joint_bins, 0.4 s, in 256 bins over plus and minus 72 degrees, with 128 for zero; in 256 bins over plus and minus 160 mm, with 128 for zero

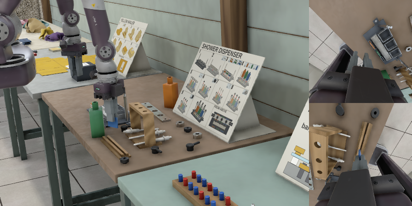R joints 13 27 40 104 -2 9 47, 361 -258 110, 0 0 -100, -85 -53 0, 4. L joints 6 12 39 118 0 11 40, 323 214 172, 0 0 -100, 72 -69 0, 20. Torso joints 804. Base. Camera 63 -1848 615, 26 92 -28, 95 -29 -7

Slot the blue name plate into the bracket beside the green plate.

122 121 125 132 131 133 102 0 128 128 128 128 128 128 128 54 128 128 128 128
